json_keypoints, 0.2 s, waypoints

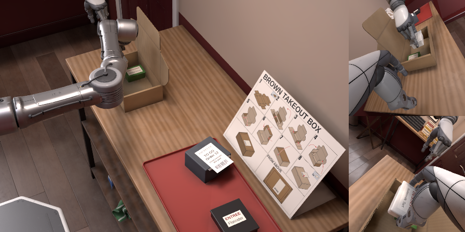R 644 165 134, 0 0 -100, -1 100 0, 51, tips 11 6 134, 17 100 136, 7 48 68, -11 47 60. L 645 400 167, 2 -5 -100, -42 90 -6, 38, tips 12 -13 134, 16 -88 136, 6 -47 80, -11 -44 71. Base. Camera 201 -1337 1333, 30 65 -70, 90 -43 -1
{"right": {"points": [643.1, 164.7, 254.1, 643.9, 128.8, 134.2, 643.5, 200.2, 134.1], "thumb": [11.3, 6.5, 134.2], "index": [16.9, 100.0, 136.0], "middle": [6.5, 48.2, 68.3], "ring": [-10.8, 47.1, 60.2]}, "left": {"points": [641.9, 405.9, 286.8, 632.3, 426.1, 165.4, 657.0, 373.6, 168.6], "thumb": [12.5, -13.4, 133.9], "index": [16.2, -88.4, 135.7], "middle": [6.4, -47.1, 80.3], "ring": [-10.6, -43.6, 71.3]}, "base": [0.0, 0.0, 0.000]}

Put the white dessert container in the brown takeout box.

{"right": {"points": [640.2, 166.6, 224.4, 640.5, 138.2, 104.5, 640.6, 194.3, 104.4], "thumb": [12.4, 21.5, 134.1], "index": [17.2, 87.5, 137.0], "middle": [6.5, 47.7, 68.7], "ring": [-10.7, 46.5, 60.3]}, "left": {"points": [642.0, 406.7, 286.4, 632.3, 426.9, 164.9, 657.1, 374.2, 168.2], "thumb": [12.7, -13.1, 133.9], "index": [16.3, -88.5, 135.7], "middle": [6.4, -47.0, 80.2], "ring": [-10.6, -43.8, 70.7]}, "base": [0.0, -0.1, 0.000]}
